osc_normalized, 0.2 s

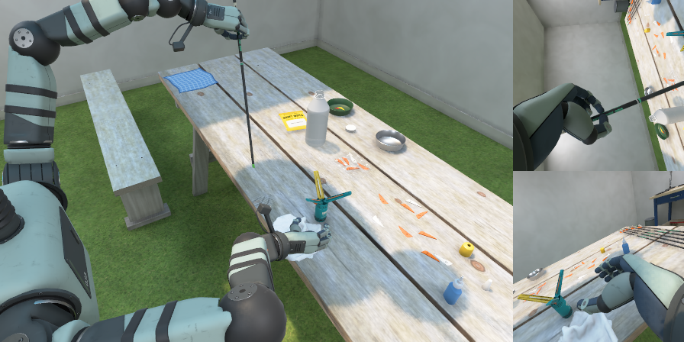R 630 -65 915, 69 62 -36, 66 -75 -3, 56, tips 13 5 105, 18 73 106, 3 74 105, -10 74 102. L 632 297 1270, 65 34 -68, -63 74 -23, 0, tips 15 -27 91, 17 -42 92, 5 -37 57, -9 -35 50. Camera 264 -516 1571, 33 69 -64, 89 -46 -3

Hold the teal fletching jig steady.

[0.114, 0.112, -0.168, -0.043, 0.011, -0.011, -0.39, 0.000, 0.000, 0.000, 0.000, 0.000, 0.000, 0.000, 0.000, 0.000, 0.000, 0.000, 0.000, -0.017, -0.214, 0.004, 0.165, -0.025, -0.102, 1.00, 0.000, 0.000, 0.000, 0.000, 0.000, 0.000, 0.000, 0.000, 0.000, 0.000, 0.000, 0.000]
